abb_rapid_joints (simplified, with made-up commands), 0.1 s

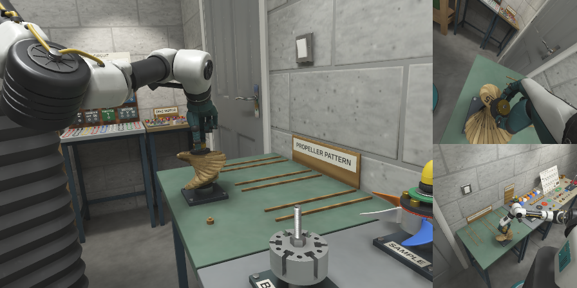R joints -7 48 115 61 -66 -21, 397 -338 150, -1 -1 -100, 79 61 -2, 38, tips 15 21 124, 24 73 126, 6 74 125, -10 40 66, -22 39 59. Torso joints 460. Base. Camera -148 -867 322, 74 63 -22, 64 -77 -7
MoveAbsJ [-7.1,48.2,115.3,60.7,-65.9,-20.6], v10, fine, tool0;
g_MoveTo 37.9;
Set_thumb [14.6,20.6,124.0];
Set_index [23.8,73.2,125.6];
Set_middle [6.3,73.8,125.2];
Set_ring [-9.8,40.1,65.7];
Set_little [-21.7,39.3,58.8];
Set_torso [459.9];
Set_base [0.0,0.0,0.0];

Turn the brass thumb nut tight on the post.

MoveAbsJ [3.0,46.4,105.7,76.8,-80.6,-51.1], v800, fine, tool0;
g_MoveTo 37.7;
Set_thumb [14.1,20.7,124.0];
Set_index [23.8,73.1,125.1];
Set_middle [6.3,73.9,125.1];
Set_ring [-9.9,40.2,65.8];
Set_little [-21.5,39.2,59.0];
Set_base [-0.3,0.0,0.0];
